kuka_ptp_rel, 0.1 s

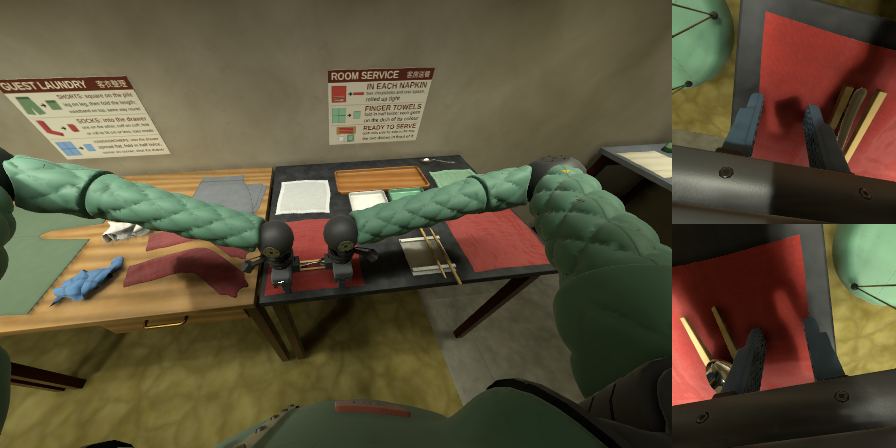R joints 79 39 -105 132 69 -80 7, 495 -67 815, 0 0 -100, -100 1 0, 36. L joints 93 38 -120 133 71 -69 7, 497 92 816, 0 0 -100, 100 -1 0, 38. Torso joints 670. Base. Head -7 46. Camera 144 -10 1430, 68 -8 -72, -12 -99 0

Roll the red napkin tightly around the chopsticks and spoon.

L: PTP_REL {A1 0.01, A2 0.02, A3 0.01, A4 -0.03, A5 0.12, A6 0.00, A7 -0.08}
L: GRIP(34.9)
